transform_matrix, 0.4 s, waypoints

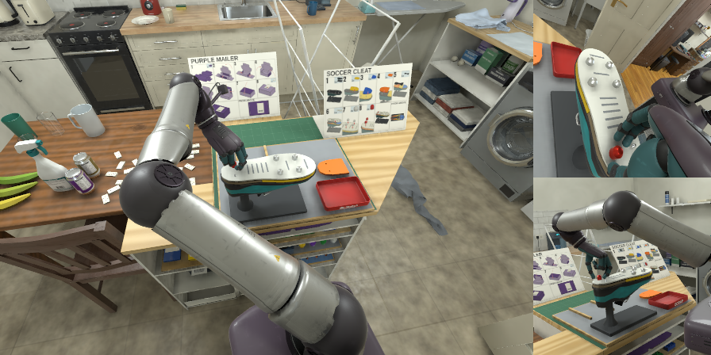R 536 65 232, 0 0 -100, -79 -61 0, 28, tips 15 25 124, 24 68 125, 6 68 125, -10 40 66, -21 39 60. Base. Camera 17 131 754, 62 -21 -76, -31 -95 0
matrix: 0.607 -0.795 0.004 0.536 -0.795 -0.607 -0.001 0.065 0.003 -0.003 -1.000 0.232; gripper: 0.028; thumb: 0.015 0.025 0.124; index: 0.024 0.068 0.125; middle: 0.006 0.068 0.125; ring: -0.010 0.040 0.066; little: -0.021 0.039 0.060
base: 0.000 0.000 0.000

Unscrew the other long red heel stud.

matrix: 0.604 -0.797 0.003 0.536 -0.797 -0.604 0.003 0.066 0.000 -0.004 -1.000 0.229; gripper: 0.019; thumb: 0.015 0.030 0.124; index: 0.024 0.064 0.125; middle: 0.006 0.064 0.125; little: -0.021 0.039 0.059
